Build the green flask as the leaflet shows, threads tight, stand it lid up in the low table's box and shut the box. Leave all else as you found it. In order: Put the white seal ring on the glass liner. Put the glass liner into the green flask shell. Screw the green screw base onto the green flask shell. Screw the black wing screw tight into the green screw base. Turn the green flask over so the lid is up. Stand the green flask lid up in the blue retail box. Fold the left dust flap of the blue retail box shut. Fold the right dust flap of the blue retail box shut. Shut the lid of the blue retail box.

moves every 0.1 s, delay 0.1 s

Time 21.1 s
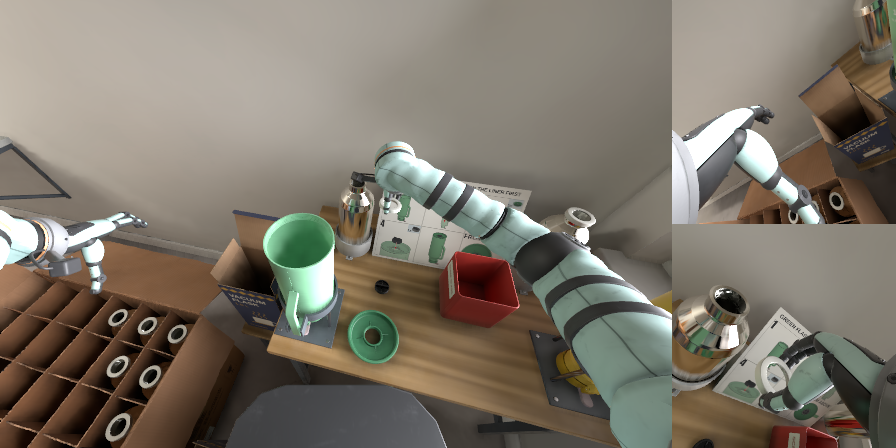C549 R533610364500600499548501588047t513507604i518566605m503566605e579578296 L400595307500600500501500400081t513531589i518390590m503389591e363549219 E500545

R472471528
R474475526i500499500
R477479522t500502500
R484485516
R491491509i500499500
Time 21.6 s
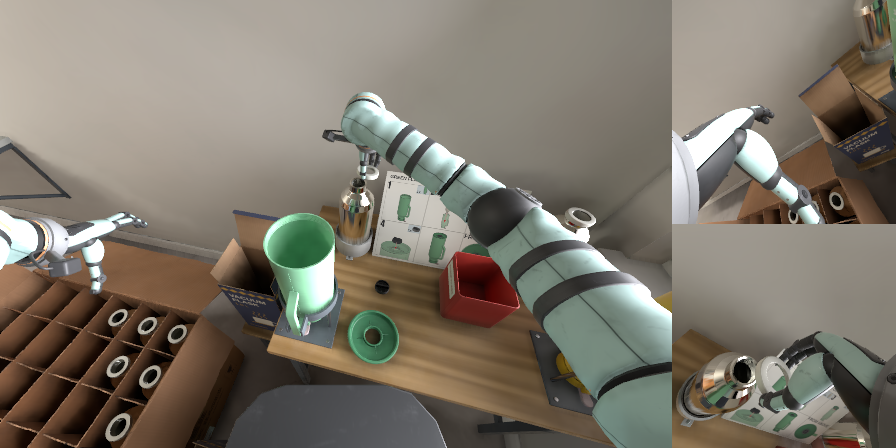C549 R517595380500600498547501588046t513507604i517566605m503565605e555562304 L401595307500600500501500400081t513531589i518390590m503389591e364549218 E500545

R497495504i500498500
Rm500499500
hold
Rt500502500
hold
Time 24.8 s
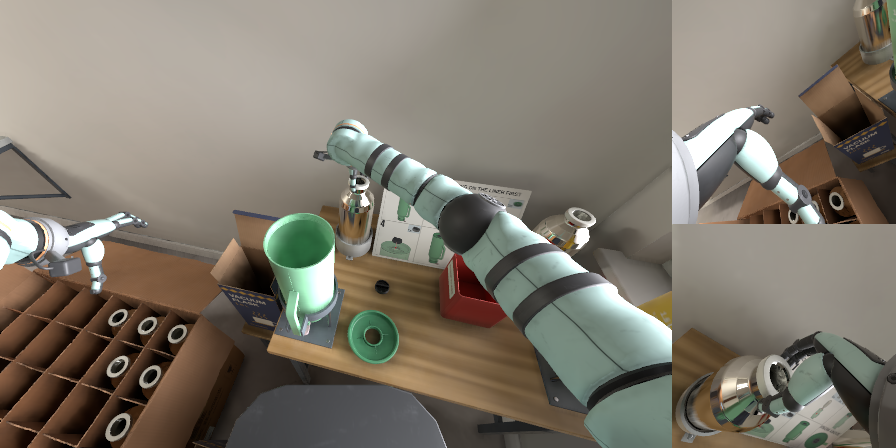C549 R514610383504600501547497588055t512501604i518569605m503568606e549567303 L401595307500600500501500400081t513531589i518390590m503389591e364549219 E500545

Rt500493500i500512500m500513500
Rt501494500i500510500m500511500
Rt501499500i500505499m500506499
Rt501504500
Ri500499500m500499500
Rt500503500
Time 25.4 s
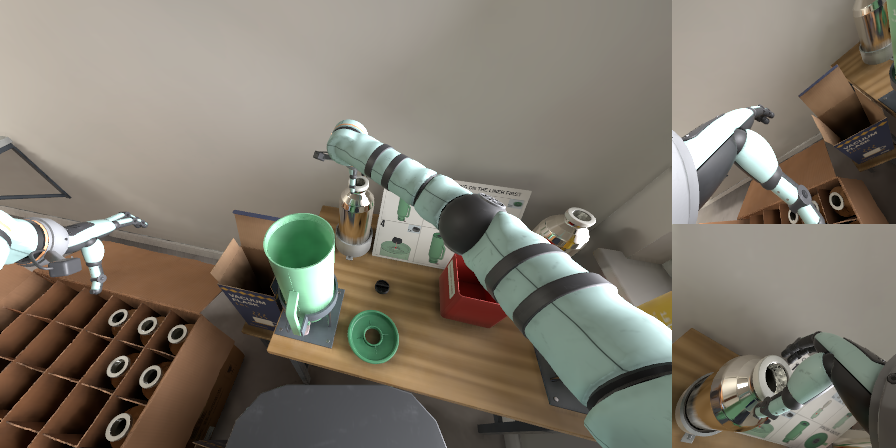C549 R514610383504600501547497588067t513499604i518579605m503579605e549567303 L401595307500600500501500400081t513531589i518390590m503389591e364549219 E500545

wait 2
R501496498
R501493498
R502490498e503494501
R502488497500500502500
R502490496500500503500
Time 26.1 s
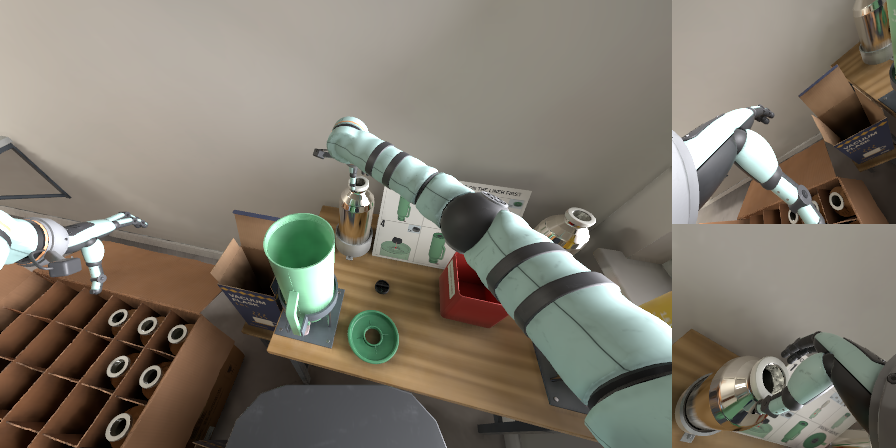C549 R515608383504600501547497588066t513500604i518579605m503579605e550566303 L401595307500600500501500400081t513531589i518390590m503389591e364549219 E500545

R502493496500500503500
R502495498
hold
hold
hold
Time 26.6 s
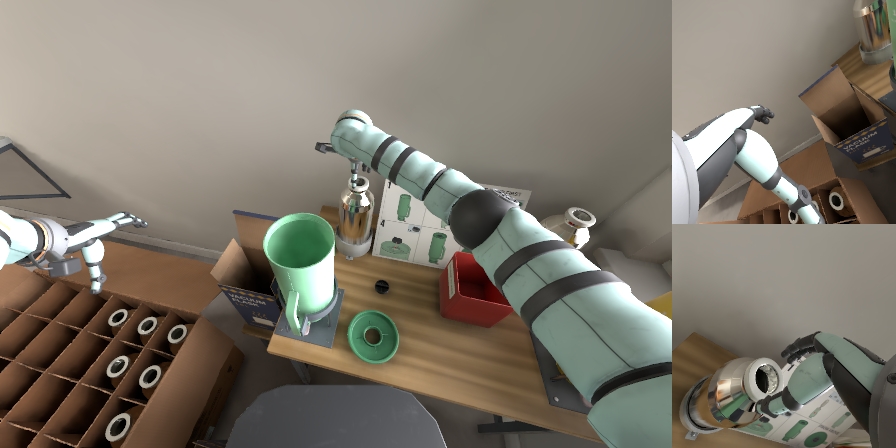C549 R515605382501600501547499588066t513500604i518579605m503579605e553565303 L401595307500600500501500400081t513531589i518390590m503389591e364549219 E500545

Rt500506500i500494500m500495500
Rt500512500i500489500m500489500
Rt500512500i500488500m500488500
Rt500501500i500499500m500499500
Rt500511499i500493499m500497499
Rt500501500i500498500m500497500
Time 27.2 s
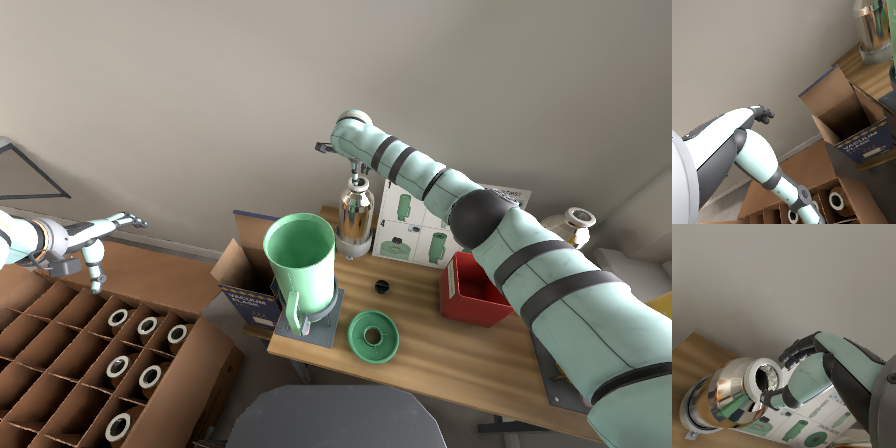C549 R515605382501600501547499588048t513509605i518569605m503570606e553565303 L401595307500600500501500400081t513531589i518390590m503389591e364549219 E500545

Rt500504500i500495500m500495500
Rt500504500i500497500m500498500
Rt501519496i500488498m500495499
Rt500503500i500497500m500498500
Rt500496500i500503500m500499500
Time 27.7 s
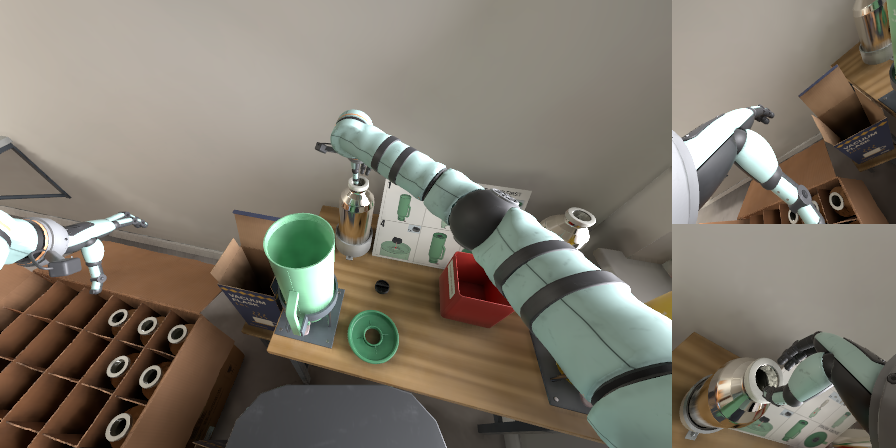C549 R515605382501600501547499588032t513519604i518561605m503565605e553565303 L401595307500600500501500400081t513531589i518390590m503389591e364549219 E500545

hold
hold
hold
R501499498
R501501498
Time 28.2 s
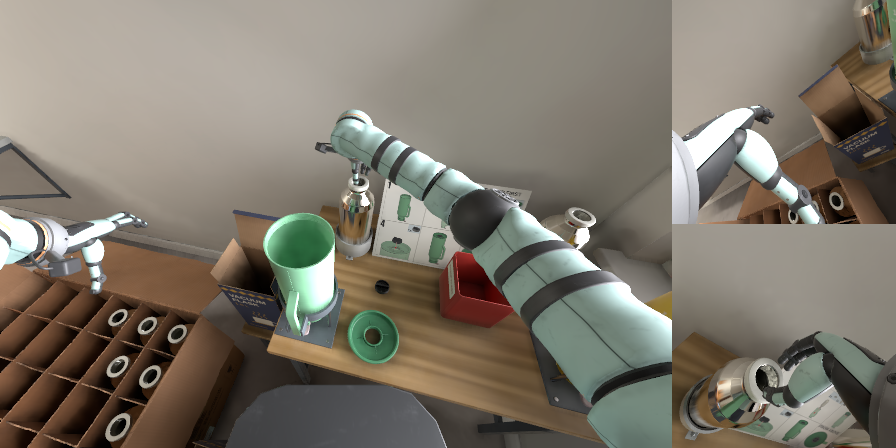C549 R515605382501600501547499588037t513515604i518564605m503564605e553565303 L401595307500600500501500400081t513531589i518390590m503389591e364549219 E500545

R500502498
R500504498
R500504499
R500503499
hold
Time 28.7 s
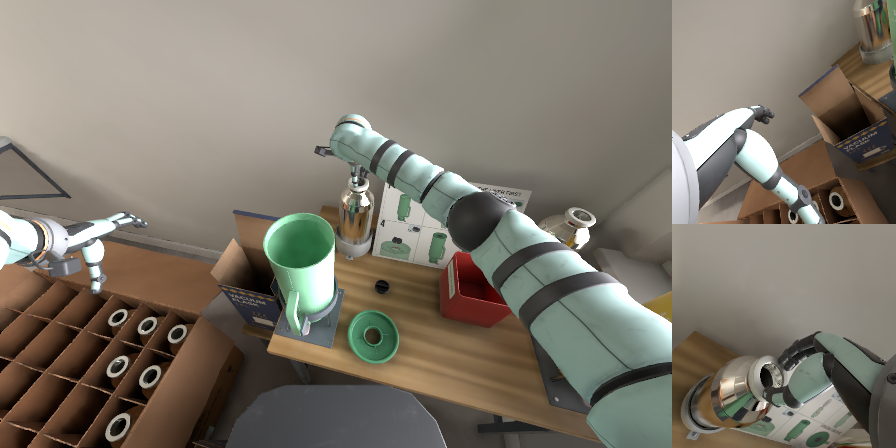C549 R514608382501600501547499588037t513515604i518564605m503564605e552566303 L401595307500600500501500400081t513531589i518390590m503389591e364549219 E500545

R501502498
Rt500499501
hold
Ri500500501
R501503499t499499501
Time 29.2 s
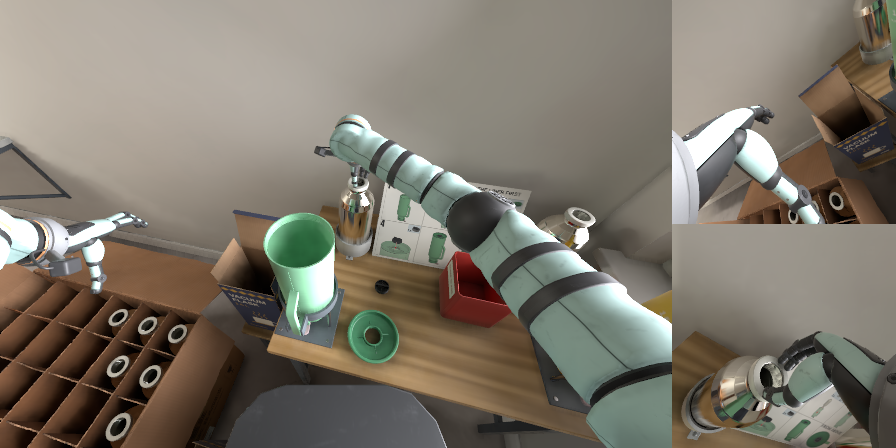C549 R514608382501600501547499588037t513515605i518564605m503564605e552566304 L401595307500600500501500400081t513531589i518390590m503389591e364549219 E500545

R501506499
R501509499
R501510499
R501511499t500498500
R502511500499500500500
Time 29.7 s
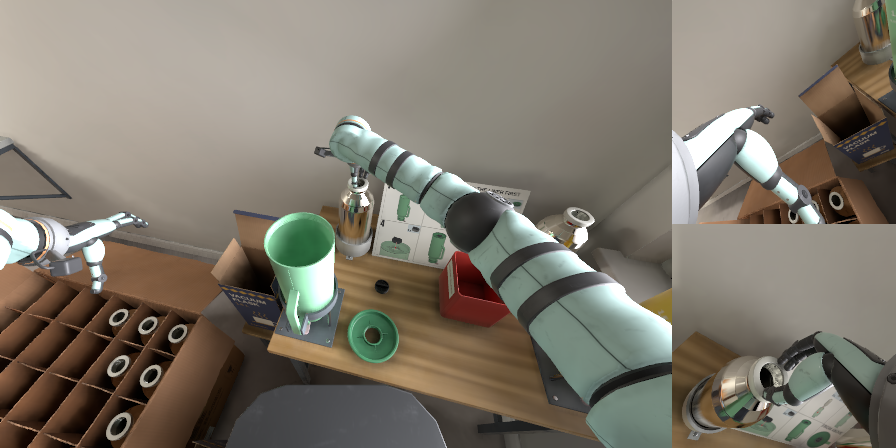C549 R514608383500600501547499588037t512515605i517564606m503564605e552566304 L401595307500600500501500400081t513531589i518390590m503389591e364549220 E500545

R502512500
R502513500t500498500
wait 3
Rt500497500
R502513500
Ri501499499
hold
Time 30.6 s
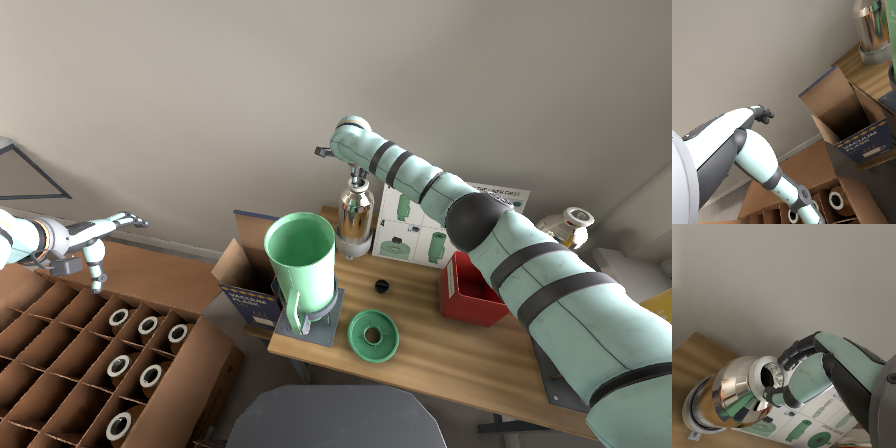C549 R514608383500600502547499588037t513515604i518564605m503564605e552567305 L401595307500600500501500400081t513531589i518390590m503389591e364549220 E500545

Rt500497501
Rt500499501
Rt500505500i500498500m500499500
R502510500t500500501i500502501m500504501
R502504500500499499500t499481500i500521498m500523498
R503497498501497498500t499462492i500539490m500541491
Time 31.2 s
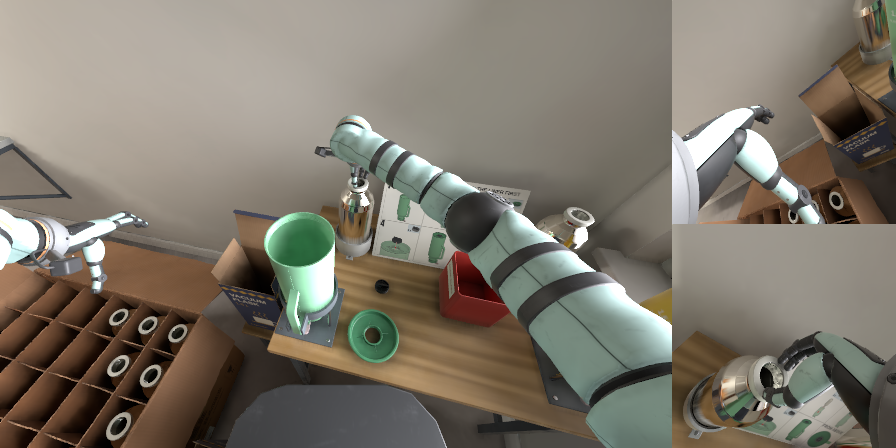C549 R514608383500600501546499589043t513513605i518568605m503568605e552566304 L401595307500600500501500400081t513531589i518390590m503389591e364549220 E500545

R504490495502494498500t499459488i500541486m500541487
R506483489504490497500t500470484i500528486m500527488
R508483483507485495500t501486489m500513492
R510488479509481493500
R512494477511478492500t501498498
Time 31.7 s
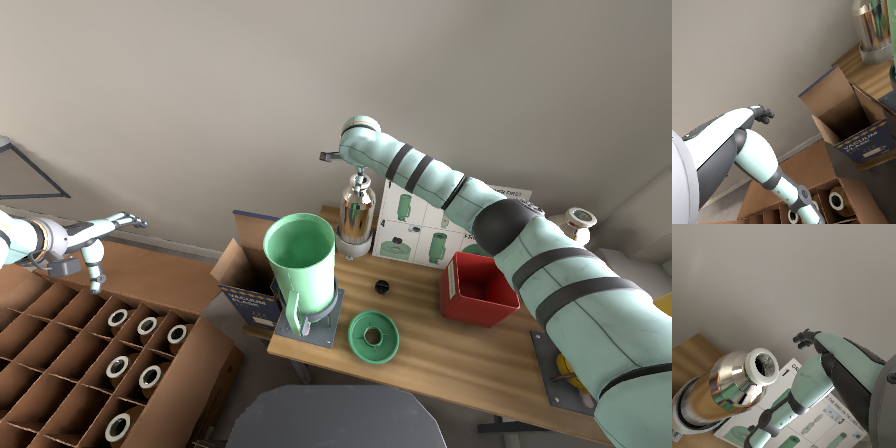C549 R517602377506599510528489595081t512470590i518609590m503610591e563569302 L401595307500600500500500400081t513531589i518390590m503389591e364549218 E500545

R513499476513475490500t500499499
R514502474514474489500e548504484
R513504473516473488500e547501481
R511507474518474487500e542502479
R509510476519475487500
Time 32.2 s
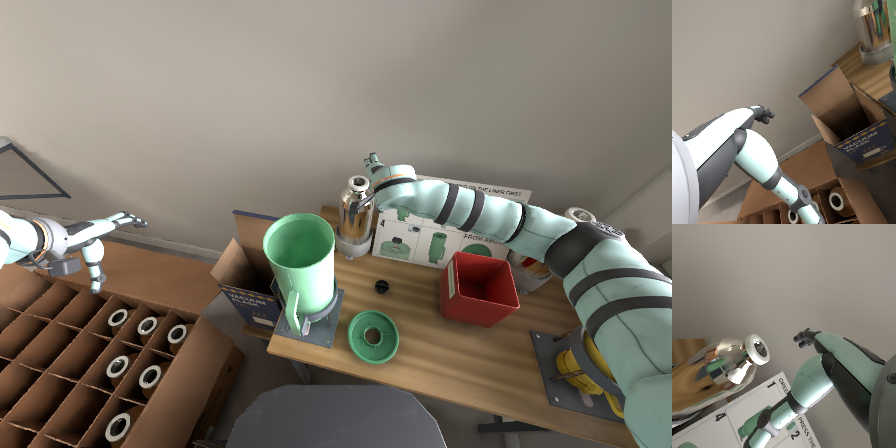C549 R523603365514589543477461589081t513469589i518610589m503611591e589573295 L400595307500600500500500400081t513531589i518390590m503389591e363549218 E500545

R508513478520477486500
R506517481520479485500
R503520484520481485500
R500524486521483484500e508511488
R497528489521484483500
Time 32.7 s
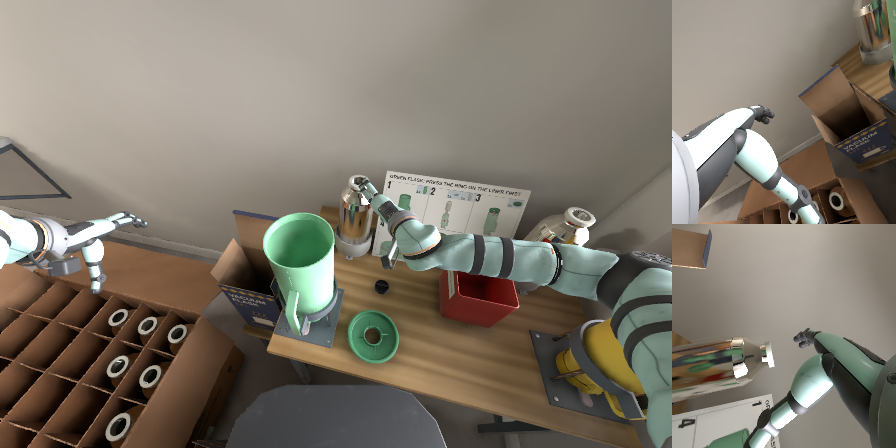C549 R526612355511558580431446549081t513469589i518610589m503611591e604578283 L400594307500600500501500400081t513531589i518390590m503389591e363549219 E500545

R494532493521486480500
R491536495521488478500
R487541498520490476500e477520505
R484545503518492473500e468519510
R483543505515495474500e464519510
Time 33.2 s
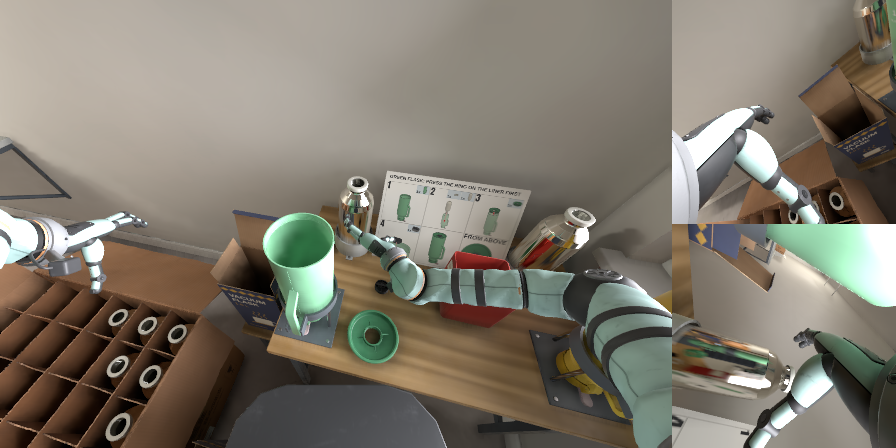C549 R520630355509523597407467516081t513469589i518610589m503611591e598586282 L400594307500600500501500400081t513531589i518390590m503389591e363549219 E500545

R483539506512497477500
R486531505509498481500
R491520504505499487500
R496511502502500493500
hold
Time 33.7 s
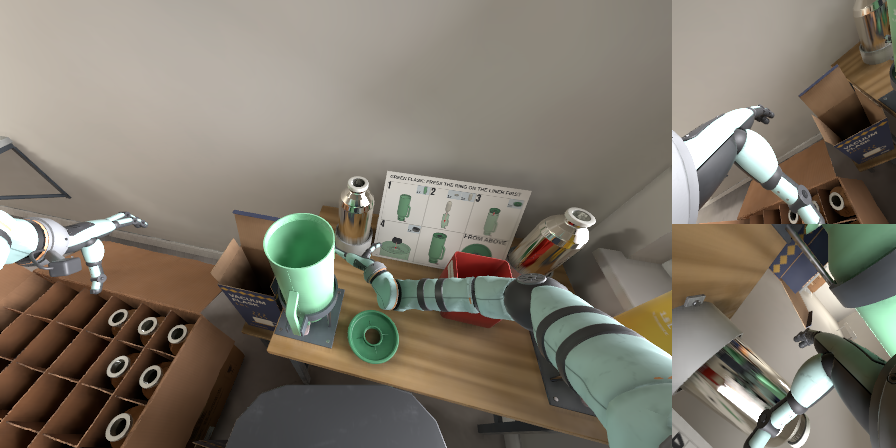C549 R513648358508501600400500508081t513469589i518610589m503611591e580596285 L400595307500600500501500400081t513531589i518390590m503389591e364549219 E500545

hold
hold
hold
hold
hold
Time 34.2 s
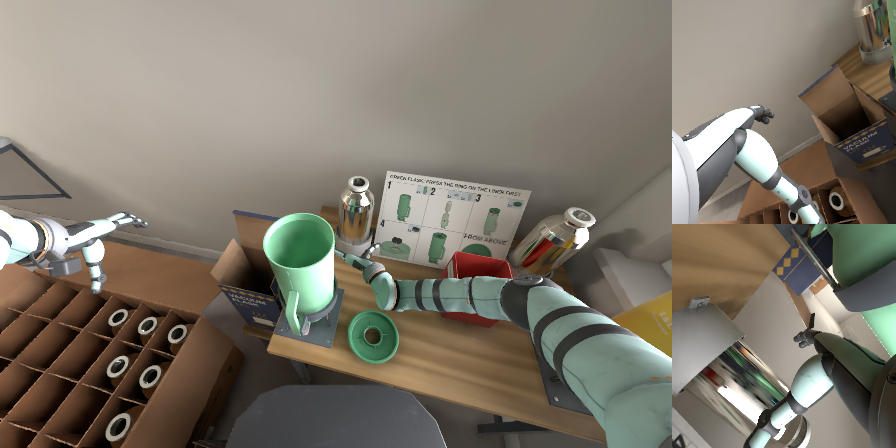C549 R513648358508501600400501508081t513469589i518610589m503611591e580596285 L400595307500600500501500400081t513531589i518390590m503389591e363549219 E500545

hold
R502499505
R503499512
R504499522
R506499530
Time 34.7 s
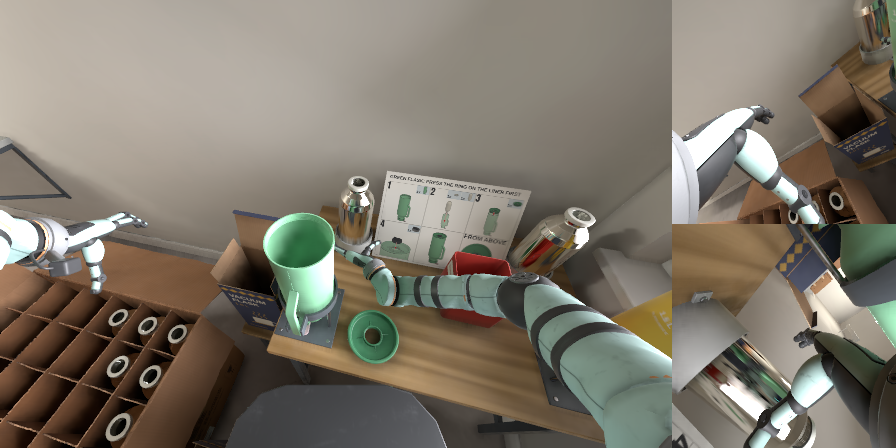C549 R513648362508501600400500508081t513469589i518610589m503611591e579595286 L400595307500600500501500400081t513531589i518390590m503389591e363549219 E500545

R507499532
R507499530
R505498525
R504499519
R503498512
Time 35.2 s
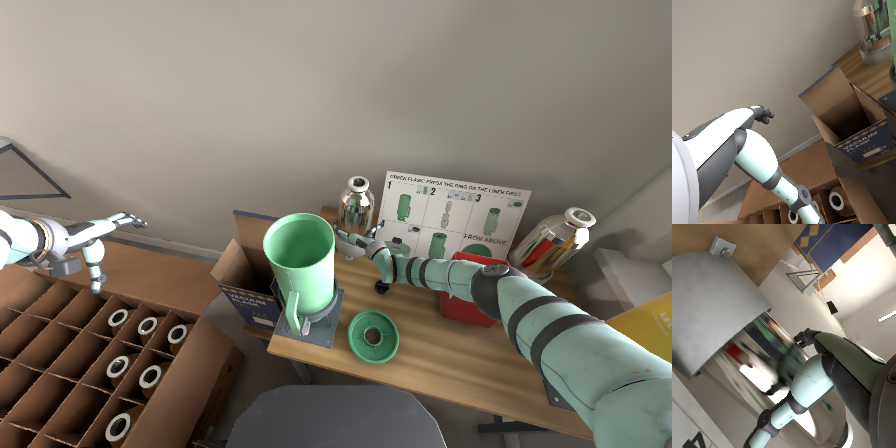C549 R516648379508501600400500508081t513469589i518610589m503611591e566595290 L400595307500600500501500400081t513531589i518390590m503389591e364549219 E500545

R502498507
R502498503
hold
hold
R501499499
Ri499500501
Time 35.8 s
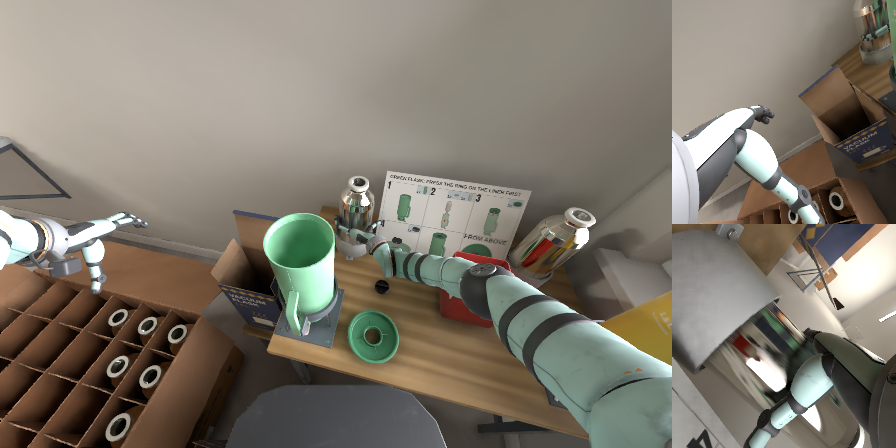C549 R517648381508501600400500508081t513469589i518610589m503611591e563595290 L401595307500600500501500400081t513531589i518390590m503389591e364549219 E500545

hold
hold
R501498499i500499501
Rt500502502i500498501m500497502
Rt500504505m500495505
Rm500495504
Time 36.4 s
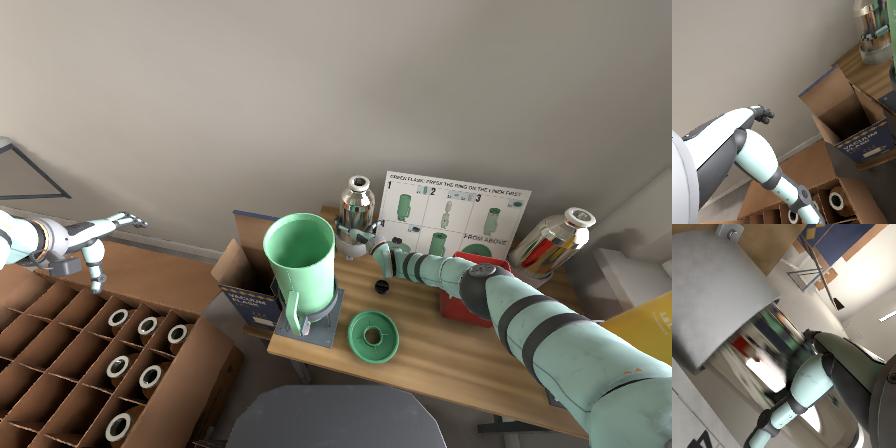C549 R517648382508501600400500508081t513470590i517610590m503610591e563595290 L401595307500600500501500400081t513531589i518390590m503389591e364549219 E500545

Rt500504503i501500500m500495504
Rt500502502m500494504
Rt500502501
Rm500500499
Rt500502501
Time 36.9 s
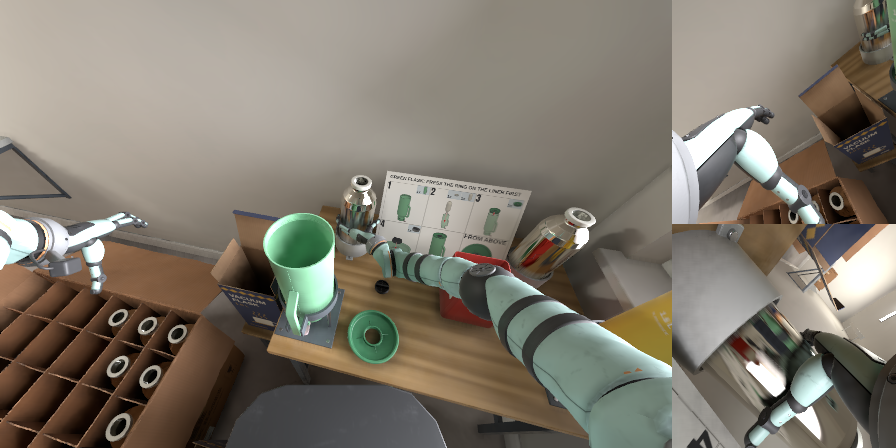C549 R517648382508501600400500508081t513474594i518609590m503603597e563595290 L401595307500600500501500400081t513531589i518390590m503389591e364549219 E500545

Rt500503502m500503498
hold
Rt500502502
Rt500502501
hold
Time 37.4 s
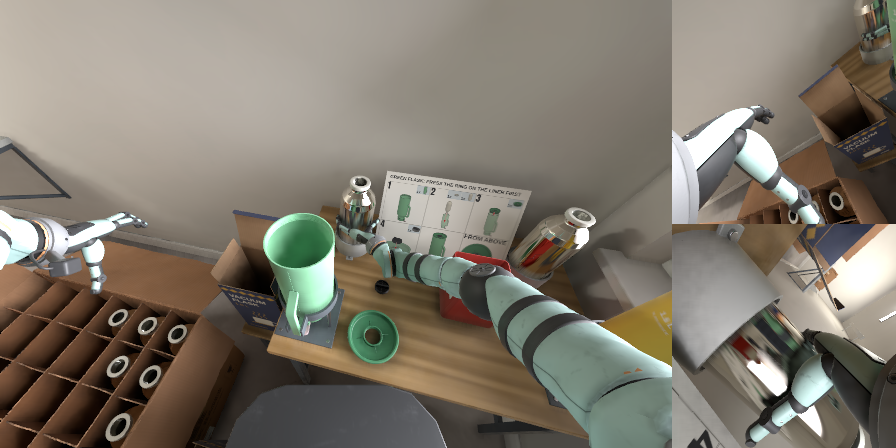C549 R517648382508501600400501508081t513478597i518609590m503606595e563595290 L401595307500600500501500400081t513531589i518390590m503389591e364549219 E500545

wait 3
Ri500498502m500498501
Rt500513506i499490506m500493503
Rt501527509i499483509m500488504
Rt502532508i499480508m500487503
Rt502529506i500482507m500486503
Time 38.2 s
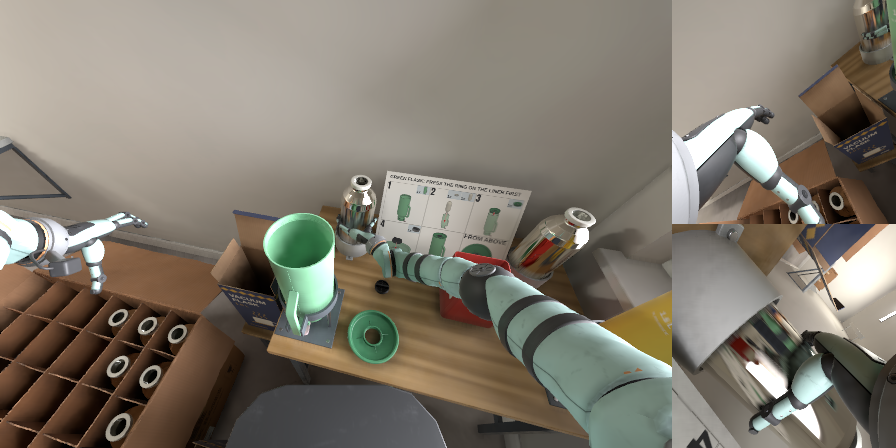C549 R517648382508501600400500508081t513486601i517604594m503603597e563595290 L401595307500600500501500400081t513531589i518390590m503389591e364549219 E500545

Rt502528505i500481507m500485504
Rm500485504
R500499498
R499499498
R498499498
R498498497
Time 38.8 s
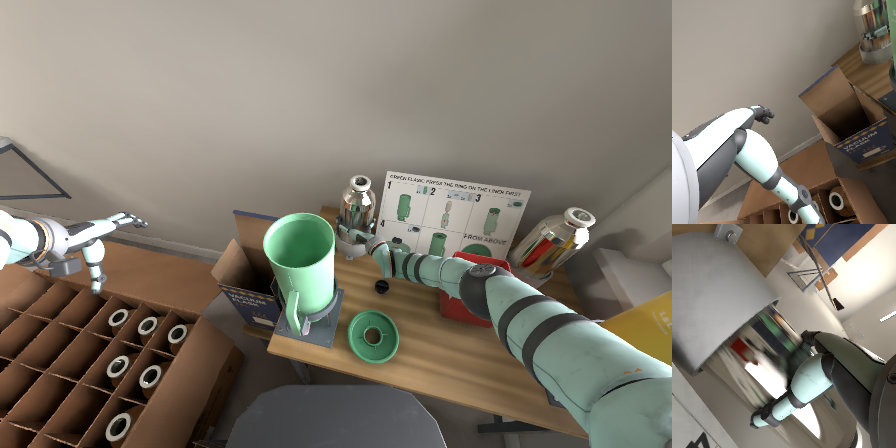C549 R516648381508501600400501508081t513488601i518602594m503602597e563595290 L400595307500600500501500400081t513531589i518390590m503389591e364549219 E500545

R498498497
R499498498
hold
R500498498
R500498498
hold
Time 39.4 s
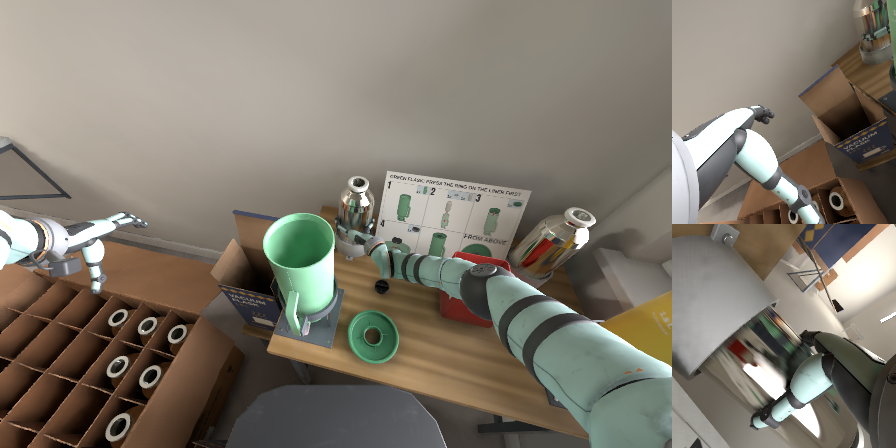C549 R515648381508501600400501508081t512488601i519601595m504601598e563595290 L400595307500600500501500400081t513531589i518390590m503389591e363549219 E500545

hold
R501494499 L503498501500501499500
R501488499t504527504i498484506m499485503 L505497503500502498500
R501479499e516486508 L508497505500503497500
R501471498 L511496507500504495500
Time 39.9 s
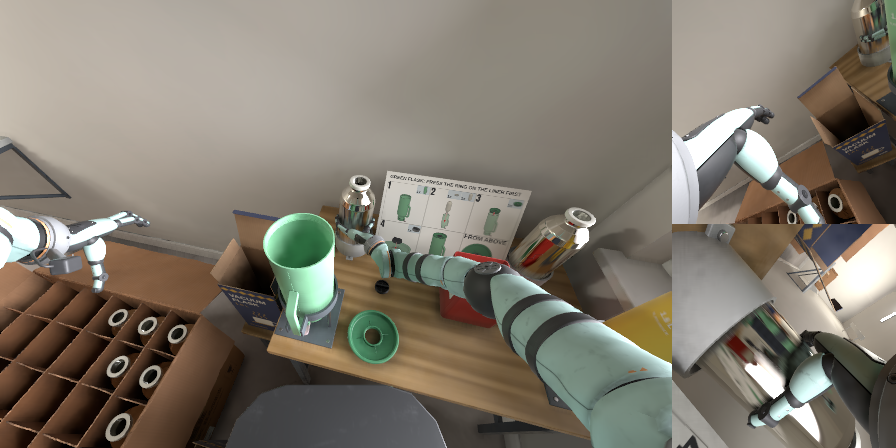C549 R515646380508502600400501508081t516487601i518601595m504600598e568591291 L402594308502600500498500400081t513531589i518390590m503389591e364548220 E500545

R500464498t499527505 L513495509500506494500
R500457498t496527505 L514494510500506494500
R501453497501498502500 L513493509501506494500
R500449496502497504500t495527505i500485506m500487503e523471506 L512492509501506495500
R499446493502495507500e522471505 L511492508501506496500
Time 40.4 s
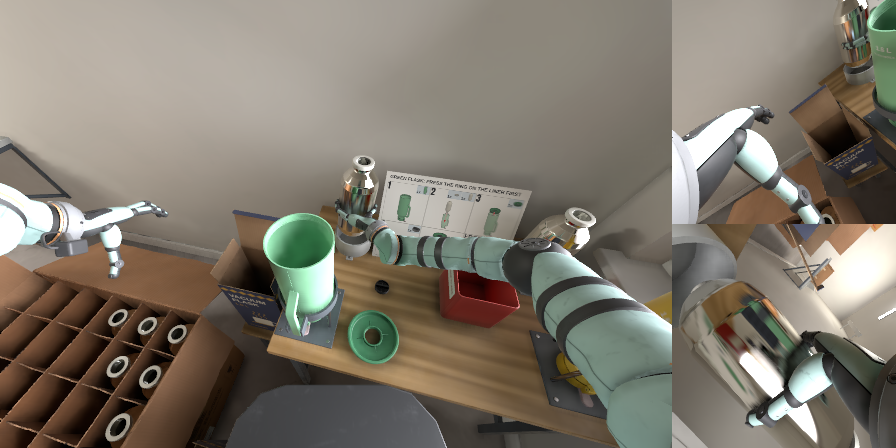C549 R515628379507502600400500508081t517487601i517601595m503600598e580581294 L408593313512599499489500401081t513531589i518390590m503389591e364543226 E500545

R499444491501494511500t494528505m501487503e523474501 L510492506501505496500
R498443490501493516500e521480498 L508492504501504497500
R497442489501491521500e519486495 L507492503501504498500
R497445487500490526500e516494494 L507492503501504498500
R498448487499490530500e512499493 L507492503501504498500
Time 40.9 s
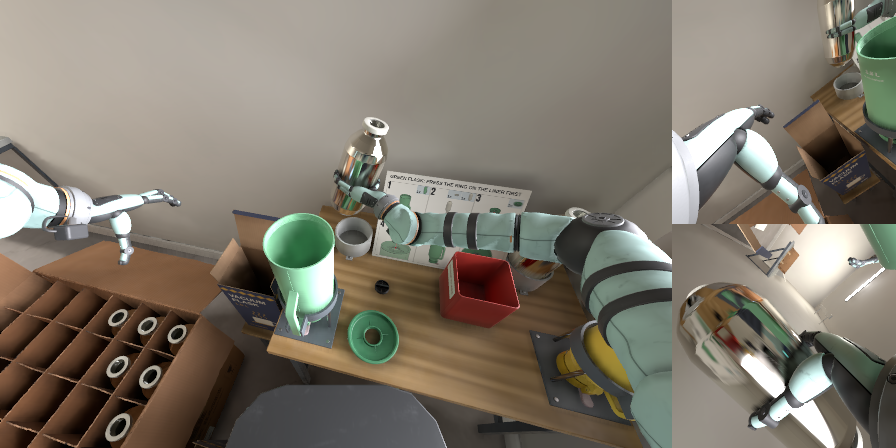C549 R513596374493502600405471494081t514487601i519600596m505600598e594568293 L413589318518598498479502402081t513531589i518390590m503389591e365537232 E500545

R497451487497490532500e508503494 L506492503501504498500
R495453486496490532500e505505495 L506491503501504498500
R495458485495489530500e503508496 L508490503501505499500
R496460484494488530500e501509496 L509487504501505499500
R496464484492488530500e500510497 L509486504502506499500
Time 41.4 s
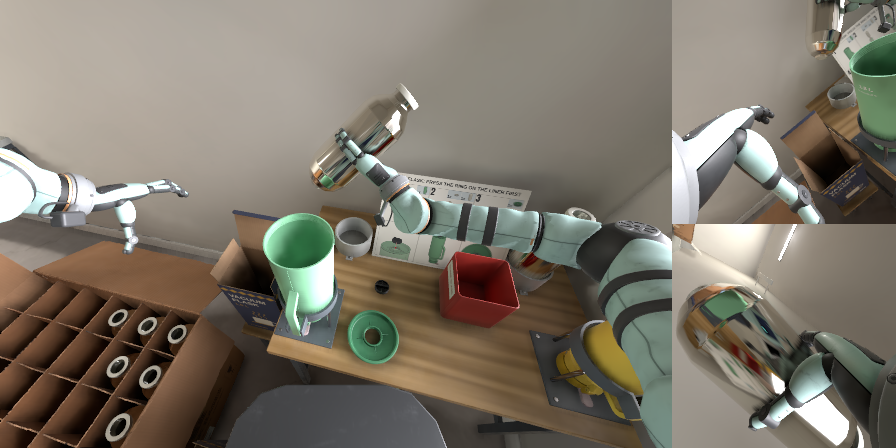C549 R509571367473502596439422484081t513487601i519600596m504600598e598570290 L417585321521598498470504405081t513531589i518390590m503389591e365541236 E500545

R494466483491488529500e497511498 L509485504502507499500
R493469483489488528500t499527504i499486505m500486503e496512498 L509483504502507500500
R494471483488487527500e495512498 L508482504502506500500
R493475482487486526500e495514497 L508482504502507500500
R493477481486486525500e494514498 L509481503501507501500
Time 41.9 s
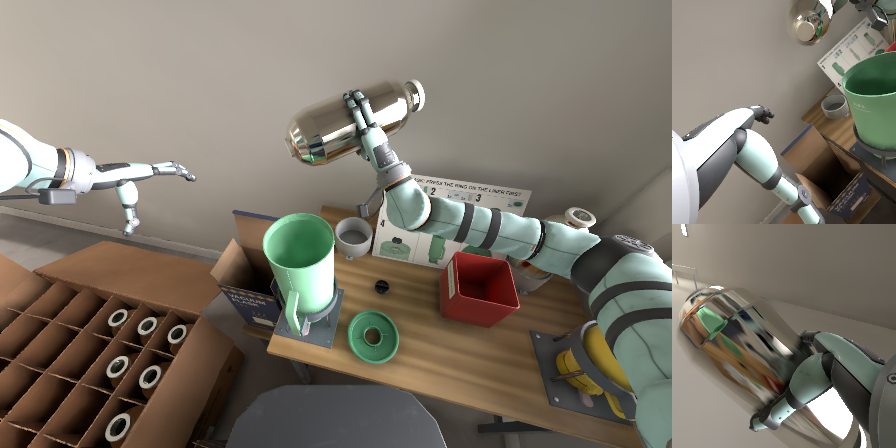C549 R505555357450502586491400497081t512486601i519600596m504600598e596577289 L422576324521598498459508409081t513531589i518390590m503389591e365545242 E500545

R493480481484486524500t501528505e493513498 L508480503502507502500
R493483481482486523500e493513497 L508481503502507501500
R492484480482485522500e492512498 L507480502502506501500
R491487480481485521500e493511498 L507480501501506502500
R491490480479485519500e493509499 L507479501501507503500
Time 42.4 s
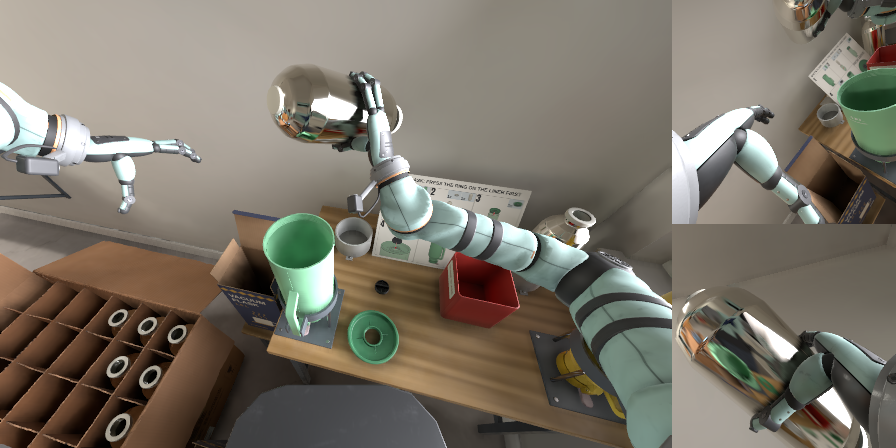C549 R500547348429501571528409530081t512486601i518599596m504599598e593582287 L425568326519598498448509415081t513531589i518390590m503389591e366546247 E500545

R491492480479484517500e492513497 L507479501502507503500
R490495479478484515500t503528505i499488504m500486503e492515495 L506479501502506503500
R490496479477484514500e495508498 L506479501501506503500
R490498479476483513500e496506498 L506479500501506503500
R490501478476482511500e496506498 L506480500501506503500
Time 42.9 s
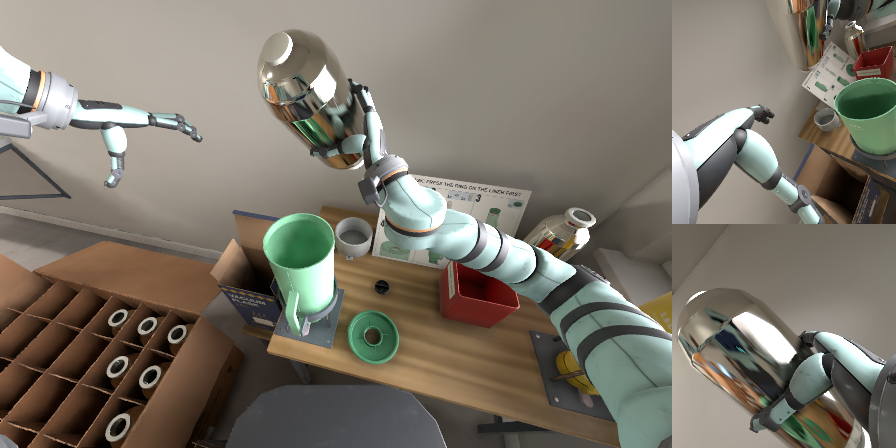C549 R493544336409501542535447577081t512486601i517599596m503599599e589589286 L428556328513599498436507423081t513531589i518390590m503389591e370544257 E500545

R489503477476481508500 L505478500501506504500
R487507476477480506500e504496501 L505479500501506504500
R488509477480480504500e504498499 L505479500501506504500
R489511479484482502500 L505479499501506504500
R492512483489486501500 L508480498501505504500
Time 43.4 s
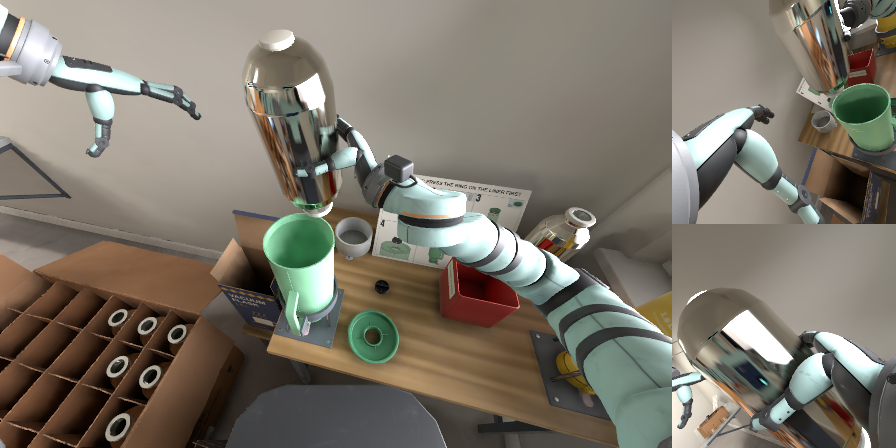C549 R486549322400500506506489599081t512486601i517599596m503599599e590589285 L430545328505600499427503431081t513531589i518390590m503389591e374539264 E500545

R494513487493490500500 L512481497501505504500
R498515493496494500500 L521484495501504503500
R500517497 L529487493
R501520499 L538490490501501500500
R501523499 L545492488500501500500
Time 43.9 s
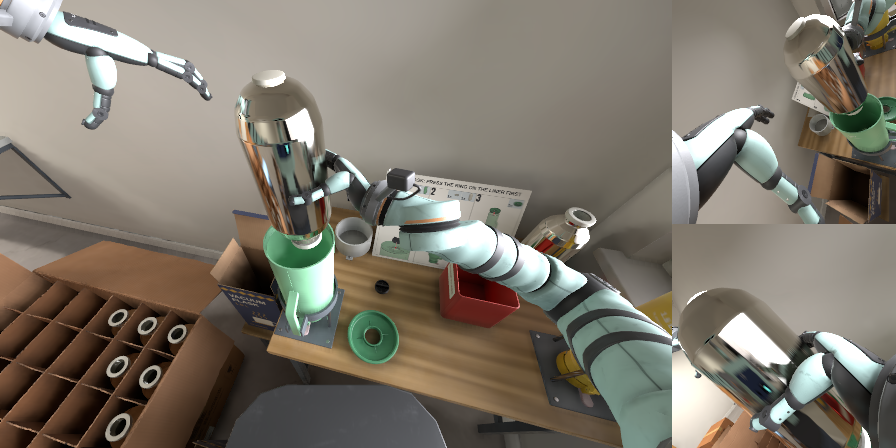C549 R483558318400499493493500600081t512486601i517599596m503599598e592592281 L440537327500600500423500436081t513531589i518390590m503389591e379534272 E500545

R501526499 L548493488
R501528499 L549494488
R501528499e502512486 L549494488
R501527498 L547494488
R501524498 L542494489
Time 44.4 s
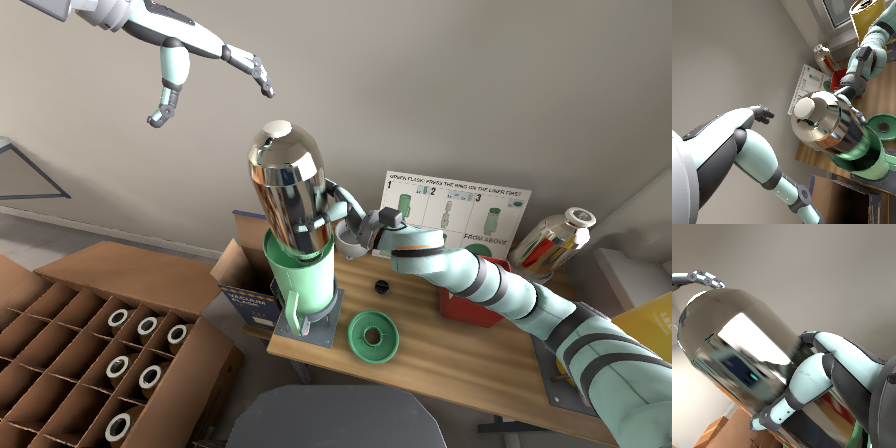C549 R483572318400499493493499600081t512486601i517599596m503599598e593599275 L464534321499600500423499437081t513531589i518390590m503389591e389529282 E500545

R500520498 L535495490e525493517
R500514499t503529505i500489504m501485503 L525496492e518499513
R500509499 L516497495e512499508
R500503499 L507498497
hold
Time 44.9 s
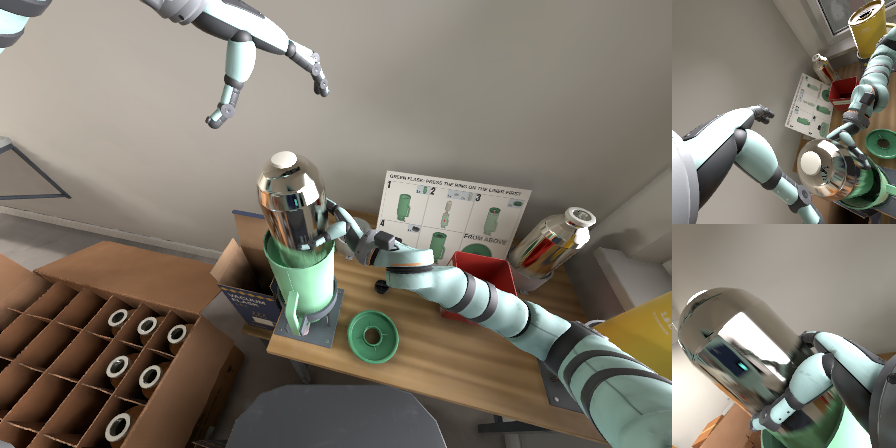C549 R483583318400499493493499600081t512486601i517600596m503599598e592604269 L480533318500600500422499437081t513531589i518390590m503389591e400525290 E500545

hold
hold
hold
hold
L501497498
hold
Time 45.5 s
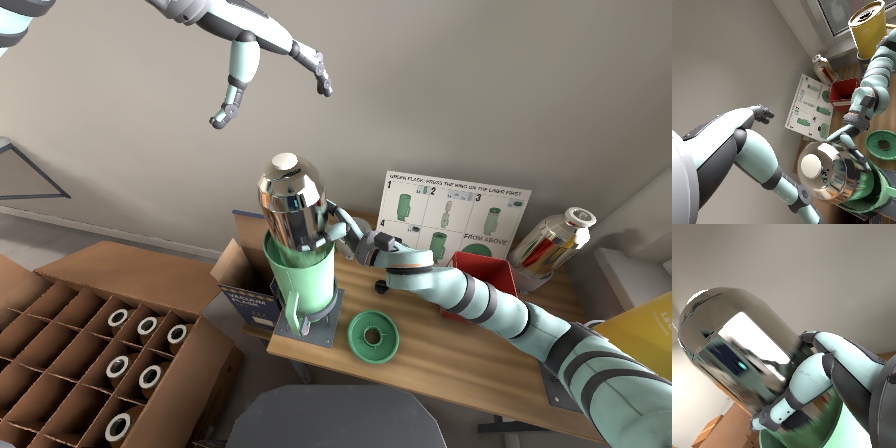C549 R483583318400499493493499600081t512486601i517600596m503599598e592605269 L481533317500600500422500437081t513531589i518390590m503389591e400525290 E500545

hold
hold
L500502498t500496504i500505504m500505504
R500498499 L500506498t500494504i500504503m500503501
R500498499501500501500 L500512498t500499501i500501501m500502501
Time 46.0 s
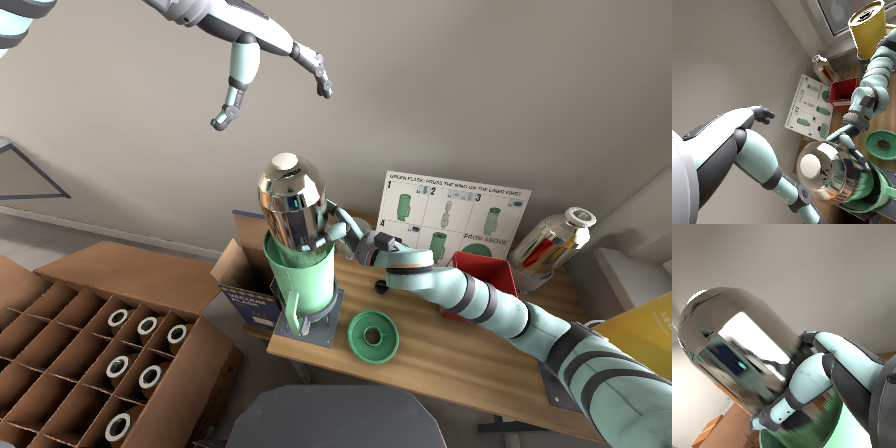C549 R483583318400499493493499600081t512486601i517600596m503599598e592604269 L481533317500600500422500437081t513530591i518392591m503391592e400525290 E500545

R499498499502500502500 L499517498t500497502i500502501m500501500
L499520498t500489507i500509505m500505503
R499499499502500501500i500490504 L499521498t500499502i500502502m500502503
L499522498t500493504i500505503m500503502
R500498499501500501500 L500522498t500505497i500496498m500499500
